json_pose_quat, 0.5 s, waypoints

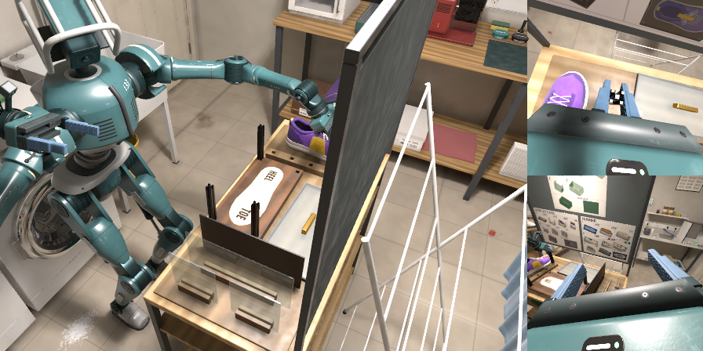R 331 -297 493, 96 27 -8, 28 -90 34, 110. L 727 354 171, 66 0 -75, 0 -100 0, 18. Base. Camera 961 -726 1028, -31 66 -69, 89 45 2
{"right": {"position": [0.331, -0.297, 0.493], "rotation": [0.026, 0.701, 0.224, 0.676], "gripper": 0.110}, "left": {"position": [0.727, 0.354, 0.171], "rotation": [0.002, -0.935, 0.001, -0.355], "gripper": 0.018}, "base": [0.000, 0.000, 0.000]}

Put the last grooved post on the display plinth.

{"left": {"position": [0.679, 0.324, 0.232], "rotation": [0.000, -0.935, 0.000, -0.356], "gripper": 0.000}}
